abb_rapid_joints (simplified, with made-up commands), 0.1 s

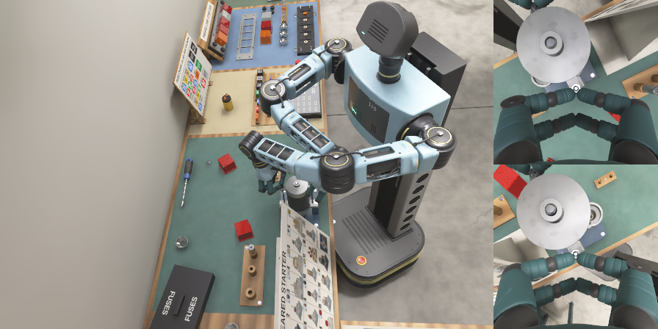R joints 89 -3 -98 101 -98 99 71, 333 51 957, 17 -25 -95, -84 -55 0, 2, tips 19 -9 109, 19 9 109, -19 6 107, -19 -6 107. L joints 95 -7 -107 63 -74 94 100, 442 -31 956, -18 25 -95, 84 55 -1, 1, tips 19 9 109, 19 -8 109, -19 -6 107, -19 6 107. Torso joints 729. Base. Camera 696 677 2124, -14 -59 -80, -89 42 -16
T_ROB_R: MoveAbsJ [88.9,-3.4,-97.9,101.0,-98.4,99.4,71.4], v10, fine, tool0;
T_ROB_R: g_MoveTo 1.6;
T_ROB_R: Set_thumb [18.6,-8.7,108.9];
T_ROB_R: Set_index [18.6,9.0,109.1];
T_ROB_R: Set_middle [-18.6,5.6,107.3];
T_ROB_R: Set_ring [-18.6,-5.8,107.1];
T_ROB_L: MoveAbsJ [94.8,-6.7,-107.0,63.1,-73.8,94.2,100.4], v10, fine, tool0;
T_ROB_L: g_MoveTo 1.0;
T_ROB_L: Set_thumb [18.6,8.8,108.9];
T_ROB_L: Set_index [18.6,-8.4,108.8];
T_ROB_L: Set_middle [-18.6,-5.8,107.4];
T_ROB_L: Set_ring [-18.6,5.6,107.5];
Set_torso [729.1];
Set_base [0.0,0.0,0.0];

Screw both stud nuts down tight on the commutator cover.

T_ROB_R: MoveAbsJ [87.9,-4.5,-97.0,97.1,-96.5,100.9,79.2], v200, fine, tool0;
T_ROB_R: g_MoveTo 0.5;
T_ROB_R: Set_thumb [18.6,-4.4,105.1];
T_ROB_R: Set_index [18.6,1.0,102.8];
T_ROB_R: Set_middle [-18.6,0.3,103.7];
T_ROB_R: Set_ring [-18.6,-0.4,103.4];
T_ROB_L: MoveAbsJ [95.5,-7.2,-107.3,65.5,-76.0,94.0,92.3], v100, fine, tool0;
T_ROB_L: g_MoveTo 0.0;
T_ROB_L: Set_thumb [18.6,3.7,104.9];
T_ROB_L: Set_index [18.6,-0.5,102.9];
T_ROB_L: Set_middle [-18.6,0.0,103.2];
T_ROB_L: Set_ring [-18.6,0.0,103.4];
Set_base [0.1,0.0,0.0];
